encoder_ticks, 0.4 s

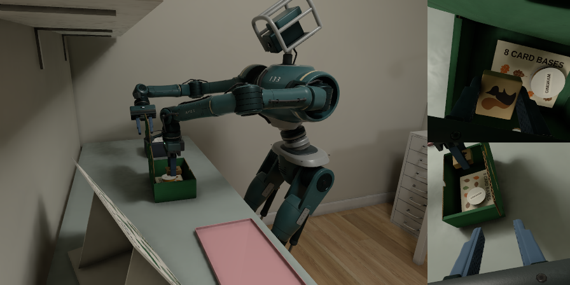R joints 77 42 -73 61 120 -78 -70, 588 -206 180, 3 70 -71, 99 -9 -4, 40. L joints 94 14 -110 71 99 -73 51, 537 59 93, 1 1 -100, -7 -100 -1, 44. Torso joints 375. Base. Camera 769 1066 532, -35 -89 -30, -93 36 2
2922,2523,1220,2738,3410,1162,1248,40,3114,2205,801,2859,3175,1212,2633,44,375,0,0,2048

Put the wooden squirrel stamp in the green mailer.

2921,2524,1220,2739,3410,1163,1247,40,3038,2170,793,2788,3146,1249,2612,36,375,0,0,2048
